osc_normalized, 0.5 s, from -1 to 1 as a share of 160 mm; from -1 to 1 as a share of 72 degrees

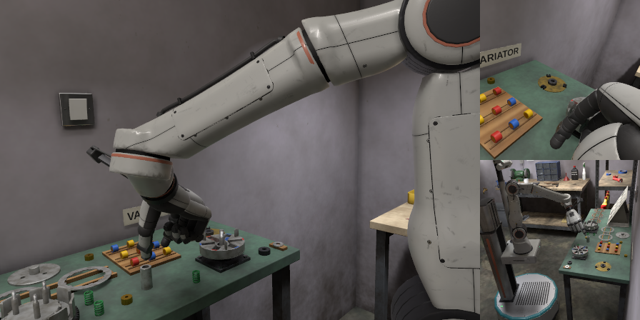R 581 -51 96, 40 -5 -92, 5 -100 7, 19, tips 30 39 177, 30 97 178, 9 62 105, -14 56 94, -30 54 88. Camera 66 444 370, 53 -84 -14, -85 -53 -3

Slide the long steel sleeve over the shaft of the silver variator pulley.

[0.054, 0.056, -0.080, -0.003, 0.001, 0.018, 0.72, 0.000, 0.000, 0.000, 0.000, 0.000, 0.000, 0.000, 0.000, 0.000, 0.000, 0.000, 0.000, 0.000, 0.000, 0.000]
